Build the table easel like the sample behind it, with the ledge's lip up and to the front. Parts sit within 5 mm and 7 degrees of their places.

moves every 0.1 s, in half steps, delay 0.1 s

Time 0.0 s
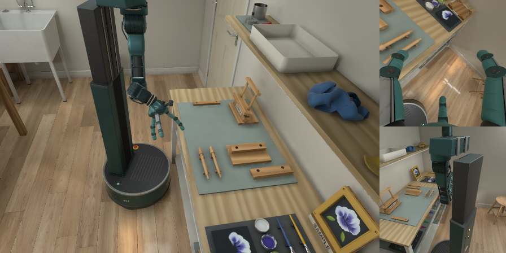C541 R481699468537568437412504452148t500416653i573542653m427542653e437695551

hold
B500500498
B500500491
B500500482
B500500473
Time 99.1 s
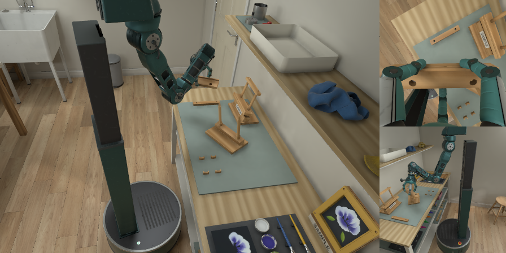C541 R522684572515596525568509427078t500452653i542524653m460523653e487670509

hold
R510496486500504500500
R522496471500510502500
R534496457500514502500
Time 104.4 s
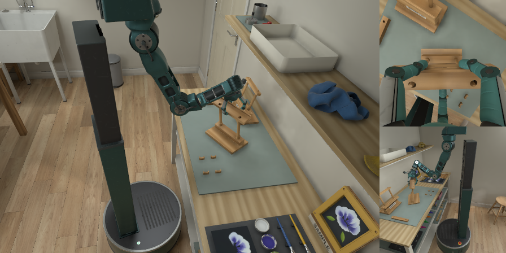C541 R566695519524595518520514403075t500456653i540523652m459524653e495670487

hold
R498500502
R497502505
hold
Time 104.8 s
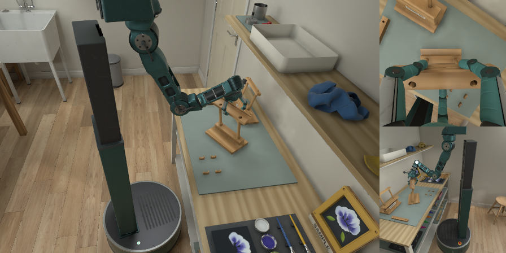C541 R566695519525595518520514403075t500456653i540523652m459524653e496669487

hold
R498500500
hold
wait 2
R498492498498500502500
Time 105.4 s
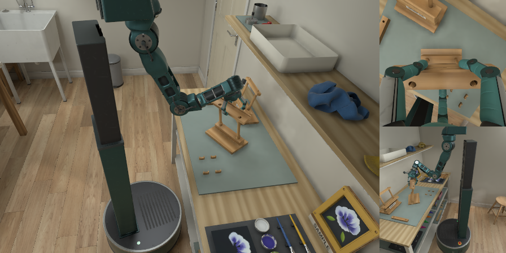C541 R566695519525595518520513403075t500456653i540523652m459524653e495670487

R496486499499500504500
R494488503
R493494507
R493498507
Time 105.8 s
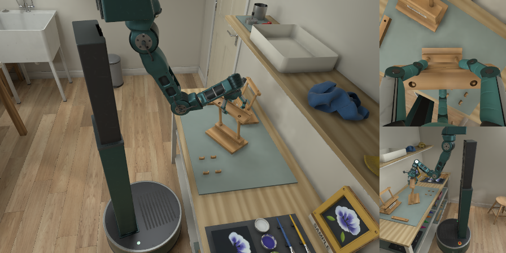C541 R565693519523596518520513403075t500456653i540523652m459524653e496669487

R498500502
R502504498
R505504495
R503502495
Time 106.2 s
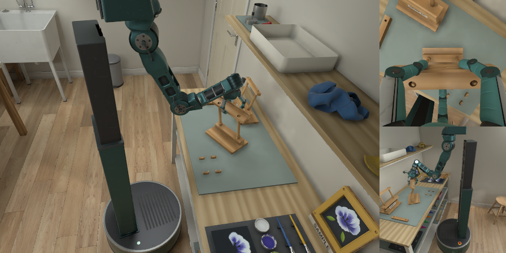C541 R565693520523596518520513403075t500456653i540523652m459524653e496669487

hold
hold
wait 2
R500500500
R500502502502500498500
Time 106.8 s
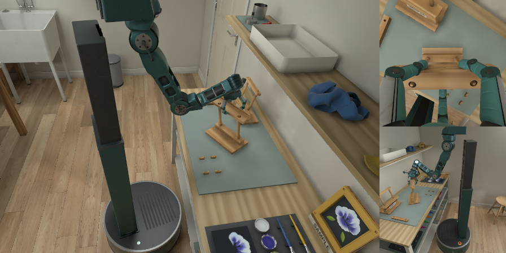C541 R565694519523596518520513403075t500456653i540523652m459524653e496669487

R500504502
R500504500
R500504500
R502506502
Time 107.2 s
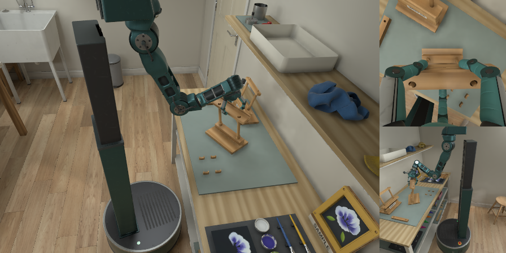C541 R565694520524595518520514403075t500456653i540523652m459524653e495670487

R502506502
R500506502
R500504500
hold
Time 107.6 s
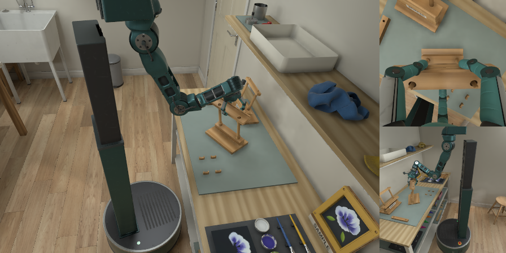C541 R565696520524595518520514403075t500456653i540523652m459524653e495670487

hold
hold
hold
R503512504
R507526505498500502500
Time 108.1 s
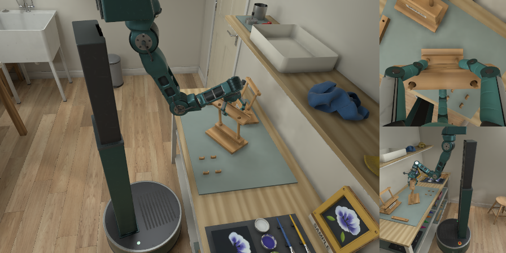C541 R566696520524595518520514403075t500456653i540523652m459524653e495670487

R509542509499502504500
R514554512498502502500
R514564510498500502500
R514566510498500502500
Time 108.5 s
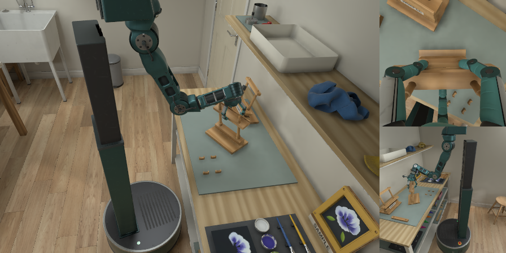C541 R568707522522596517519513403075t500456653i540523652m459524653e495670488

R512568511
R509566509
R509556507
R507546507
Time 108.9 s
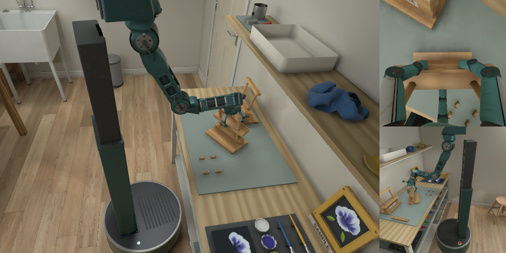C541 R571722524521596516519513403075t500456653i540523652m459524653e496669489

R505534505
R503522504
R502510502
hold
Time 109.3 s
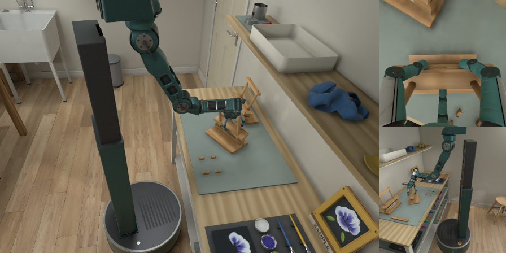C541 R572729525521596516519513403075t500456653i540523652m459524653e498668490

hold
hold
Rt500502500i497498500m502499500
R498500498t500501500i499500500m501500500
Rt500499500i501500500m499500500
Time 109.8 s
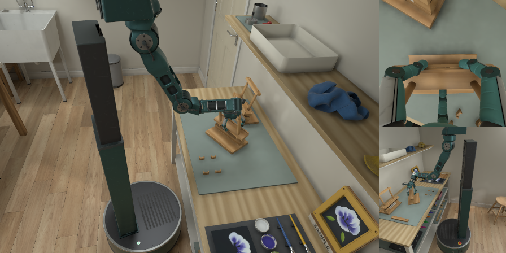C541 R572729525521596516519513403075t500456653i540523652m459524653e498668490

Rt500498500i502501500
Rt500497500i502501500m499500500
Rt500497500i503502500m499501500
Rt500492500i506504500m495503500
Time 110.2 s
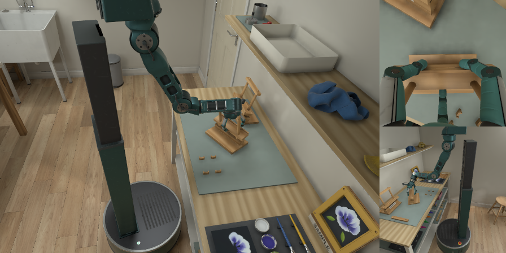C541 R572729525521596516519513403079t500454653i541524652m457525653e498668489

R500498500t500487499i512507500m491505499
R498486498t500487499i513508500m490506499
R495470495i507504500m494504499
R495454495
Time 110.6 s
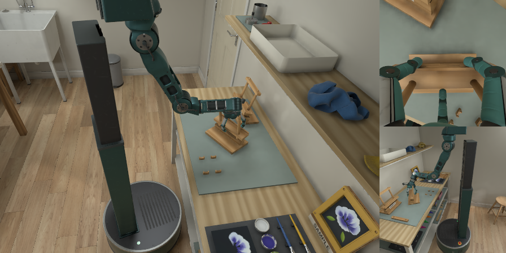C541 R571728525521596516519513403100t500442653i551530653m450529653e497669489

R500442500
R519436518
R540434539
R548436554
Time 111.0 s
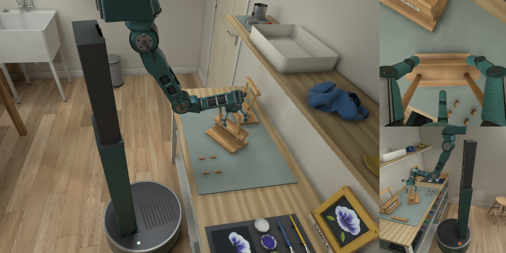C541 R572716526521596516518513403107t500439652i554531653m447531653e498668490

R539442563498502500500
R504466576496504501500
R468492587494504501500
R446508590492504499500
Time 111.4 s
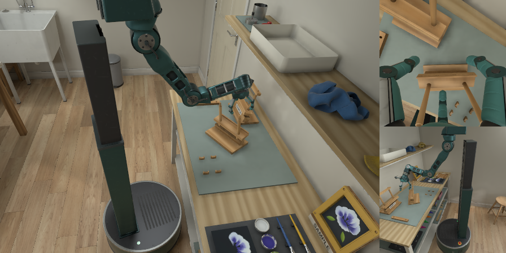C541 R579704539521597514517511402107t500439652i554531653m447531653e507662497

R443514588492504497500
R445522584494504497500
R447528582495504497500
R449530582495502495500
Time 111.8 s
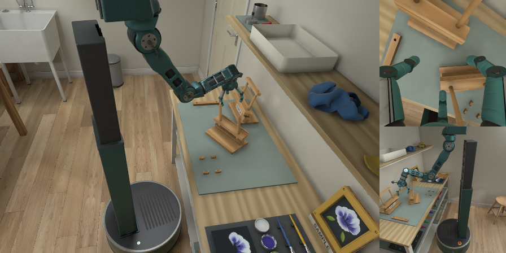C541 R567707559522597508514505401107t500439652i554531653m447531653e500664506

R449530582497500494500
R447534582499498492500
R447538582499498492500
R446540580499498492500
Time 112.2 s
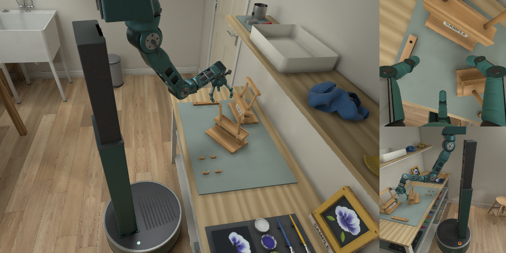C541 R557713574526596505513501401107t500439652i554531653m447531653e493665513

R450540576501496490500
R458538564503496492500
R467532551503496494500
R475524538501496496500
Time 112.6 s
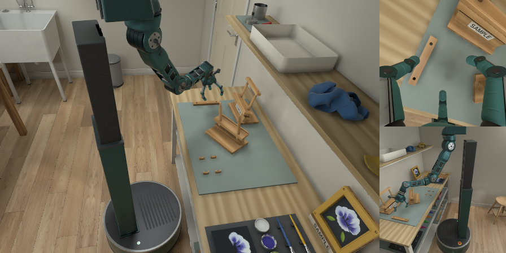C541 R545723593533594505515500401107t500439652i554531653m447531653e489664521

R482518529501498496500
R492508515
R497502505
hold
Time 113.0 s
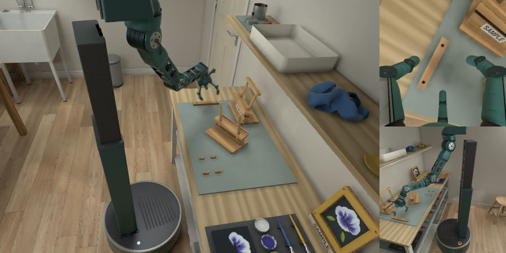C541 R541727600536593506517500401107t500439652i554531653m447531653e487662525

hold
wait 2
R500506498
R500518500e500518500
R500534500e500536500
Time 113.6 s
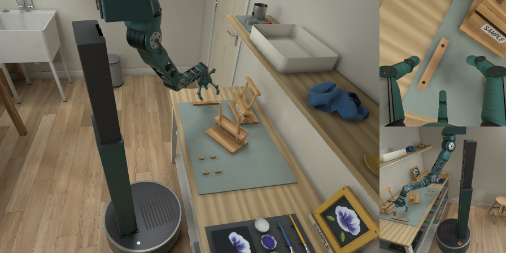C541 R541728600536593506517500401107t500439652i554531653m447531653e487662525

R500546500e500544500
R500550500e502542502
R500546500e502540502
R500536500e500540500
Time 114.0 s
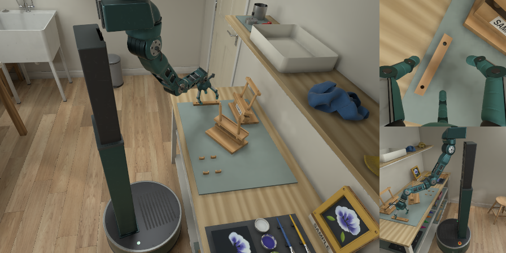C541 R541737600535593506517500401107t500439652i554531653m447531653e487670525

R500520500e500534498
Re500518498
hold
hold
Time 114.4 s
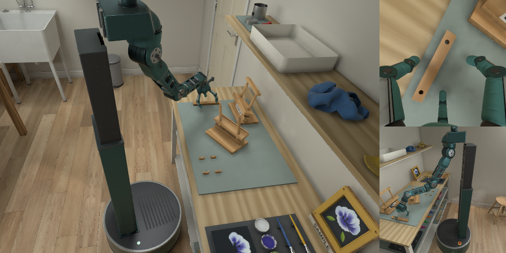C541 R541742600536593506517500401107t500439652i554531653m447531653e487677525

hold
hold
Rt500507500i483490500m516491500
Ri487493502m511494502
Ri493496504m507496504
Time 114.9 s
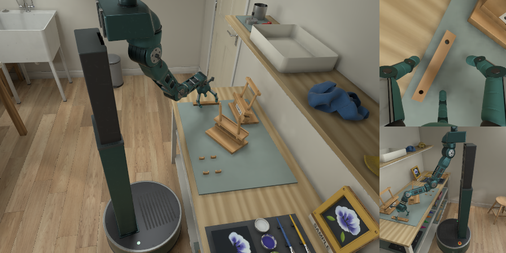C541 R541742600536593506517500401102t500440652i551530653m449529653e487677525

Ri493496503m507496503
Ri493496503m507496503
Ri490494501m510494501
Ri489494501m510494501
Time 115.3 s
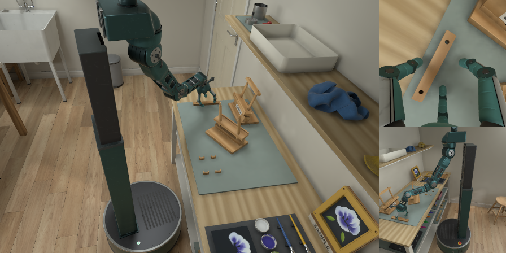C541 R541742600536593506517500401081t500445652i539523656m460523656e487677525

Ri488493500m511493500
Ri488493499m512493499
Ri488493498m512493498
Ri487493497m512493498
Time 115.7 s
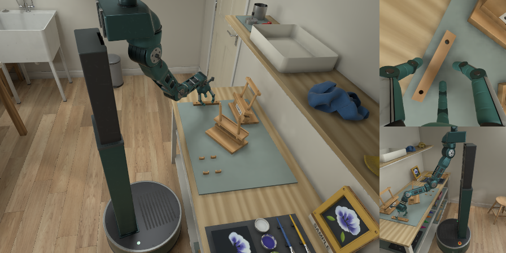C541 R541742600536593506517500401061t500446652i527515657m472516657e487677525

Ri488493497m511493498
R500502500i488493497m511494497
R502506500500498500500m510494497
R502510500
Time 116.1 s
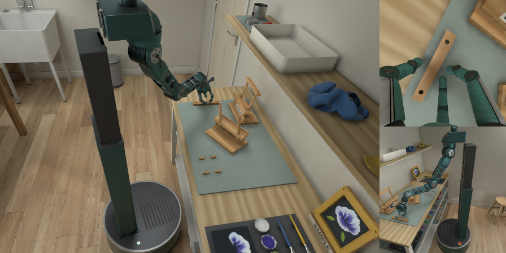C541 R541742600536593506517500401040t500446652i513507654m486508655e487677525

R502514500
R500518500
R500520500
R500520500
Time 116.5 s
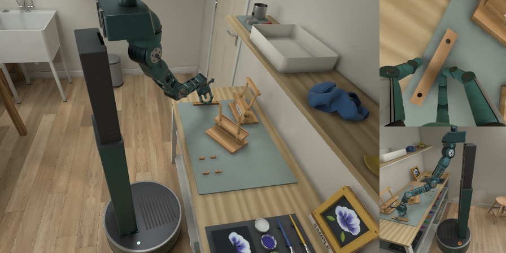C541 R541745599535593506518500402032t500446652i508505653m492505652e488676525

R500516500
R500512500
hold
hold
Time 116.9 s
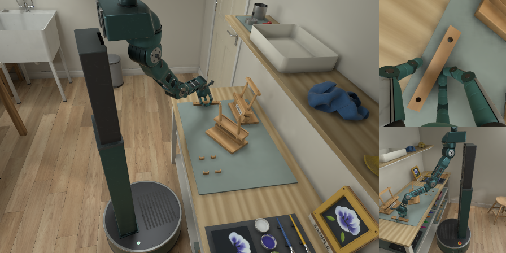C541 R542749600536593506518500402032t500446652i508505653m492504652e489675527

hold
R500502500t500503500i497498499m502499500
Rt500505500i496497499m504498500
Rt500505500
Rt500505501i496498500
